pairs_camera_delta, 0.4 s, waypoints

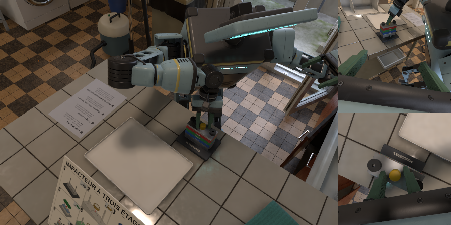R 135 49 1019, -7 85 52, -100 -5 -4, 36. L 564 -147 1012, -90 39 18, -20 -75 62, 110. Base. Camera 950, 6 -62 -78

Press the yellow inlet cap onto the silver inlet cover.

R: position x=+1 y=-14 z=-18 rotation rx=+0.1 ry=-0.2 rz=+0.1 | L: position x=+0 y=+0 z=+0 | base forward=+0 left=+0 turn_left=+0.0
